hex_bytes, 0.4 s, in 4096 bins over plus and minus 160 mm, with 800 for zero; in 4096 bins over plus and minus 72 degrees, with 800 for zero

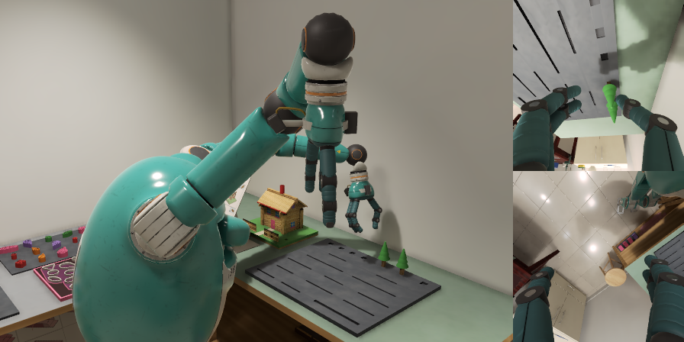R 100 264 748, 0 100 0, -1 0 100, 126, tips 0 -75 146, 12 74 147, -12 74 147. L 358 654 1585, 14 94 -32, 91 1 42, 50, tips 0 34 146, 12 -33 147, -12 -33 147. Base. Camera 789, 0 28 96, 100 0 0

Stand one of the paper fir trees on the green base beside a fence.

80080080080080080000080080080080080080080080080068993F9AA80180A814998800800800800800800800800800800800800
